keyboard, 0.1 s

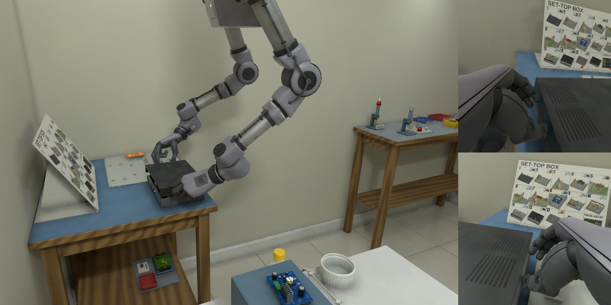R -258 498 1235, -1 83 -56, -93 -21 -30, 33, tips 15 24 124, 23 72 125, 5 72 125, -11 40 66, -27 38 60. L -149 503 1006, -41 70 58, 85 5 53, 36, tips 14 -21 125, 23 -72 125, 5 -72 125, -11 -40 66, -27 -38 60. Base. Camera 566, 0 34 94, 100 -1 0

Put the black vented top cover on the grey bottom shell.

R> f2 z5 index 0 1 -1 L> a1 f3 s1 x1 thumb 1 -1 -1
